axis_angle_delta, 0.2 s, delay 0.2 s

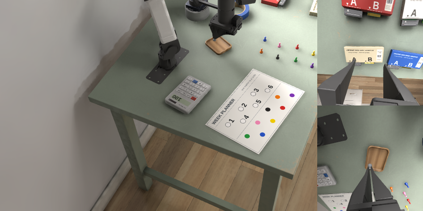R 174 -144 68, 1 -4 -100, 0 100 -4, 6. L 400 294 115, -4 1 -100, 0 100 1, 75. Camera 771 -1093 1087, -45 44 -78, 80 58 -13

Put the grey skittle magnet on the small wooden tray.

right position: -0.4 0.4 -1.4; rotation: 0.56 -0.65 -0.51 0.2; gripper: 0.2
